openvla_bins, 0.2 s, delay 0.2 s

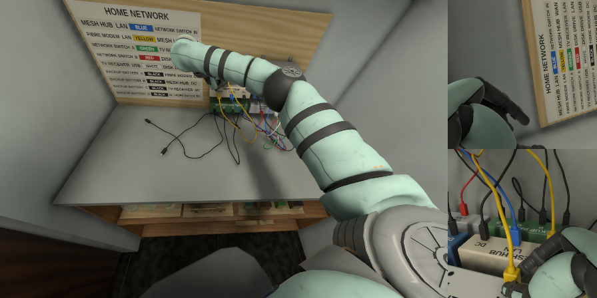R 11 -276 579, 68 -48 56, -13 67 73, 0, tips 16 31 103, 14 48 106, 6 38 53. L -288 -331 165, -74 20 65, -35 71 -61, 16, tips 13 -19 104, 13 -59 105, 5 -36 62. Base. Head -25 40. Camera 498, 8 -63 -77

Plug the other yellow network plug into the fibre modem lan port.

128 131 125 128 128 128 0 128 128 128 128 128 128 128 128 128 128 128 128 128 128 128 51 128 128 128 128 128 128 128 128 128 128 128 128 128 128
